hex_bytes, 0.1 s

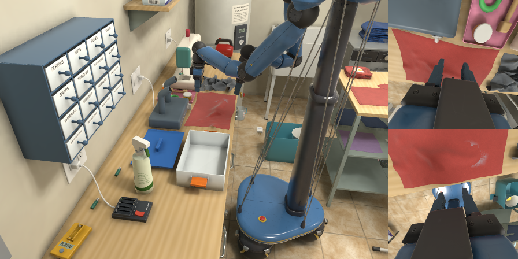R 232 758 1523, -17 98 4, 18 0 98, 44. L 18 759 1563, -2 100 1, 18 0 98, 44. Base. Camera 884, 0 55 83, 100 0 0

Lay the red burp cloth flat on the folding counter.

8077FA8BF8018007F28968067F28BB7FF8007F287F800800800
